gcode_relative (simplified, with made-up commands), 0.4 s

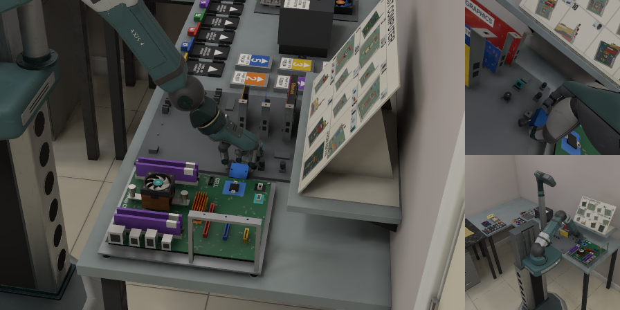R -48 628 18, -12 0 -99, 2 100 0, 22, tips 15 20 124, 15 71 126, 6 43 68. Base. Camera 1254 803 1040, -79 -12 -60, -16 99 2

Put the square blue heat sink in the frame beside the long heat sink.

G91 G1 X-0.2 Y0.2 Z2.8 A0.0 B0.0 C0.0 S7.1
M100 (middle) 0.0 0.0 -1.0
